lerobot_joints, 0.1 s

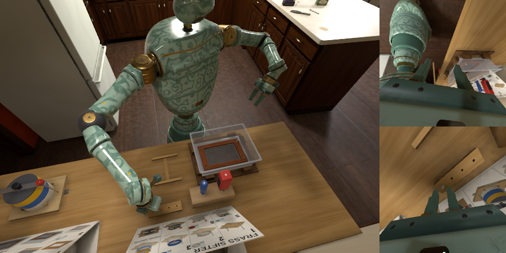R joints 87 70 -103 79 -112 82 -141, 456 -511 68, -1 1 -100, 81 59 -1, 21. L joints 21 72 -27 126 121 -84 -58, 341 249 136, -2 -55 -83, 87 -42 26, 57. Torso joints 357. Base. Camera 721 -485 854, -50 36 -78, 61 79 -2
{"right_j1.pos": 87.2, "right_j2.pos": 70.0, "right_j3.pos": -102.7, "right_j4.pos": 78.8, "right_j5.pos": -111.8, "right_j6.pos": 82.2, "right_j7.pos": -140.8, "right_grip.pos": 19, "left_j1.pos": 21.5, "left_j2.pos": 72.4, "left_j3.pos": -26.7, "left_j4.pos": 125.6, "left_j5.pos": 121.2, "left_j6.pos": -83.8, "left_j7.pos": -58.4, "left_grip.pos": 52, "t1.pos": 356.6, "forward.pos": 0.0, "left.pos": 0.0, "turn_left.pos": 0.0}

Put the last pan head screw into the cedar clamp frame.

{"right_j1.pos": 85.5, "right_j2.pos": 69.1, "right_j3.pos": -102.7, "right_j4.pos": 76.8, "right_j5.pos": -111.1, "right_j6.pos": 80.0, "right_j7.pos": -141.0, "right_grip.pos": 19, "left_j1.pos": 21.4, "left_j2.pos": 72.5, "left_j3.pos": -26.7, "left_j4.pos": 125.6, "left_j5.pos": 121.2, "left_j6.pos": -83.8, "left_j7.pos": -58.4, "left_grip.pos": 52, "t1.pos": 356.6, "forward.pos": 0.0, "left.pos": 0.1, "turn_left.pos": 0.0}
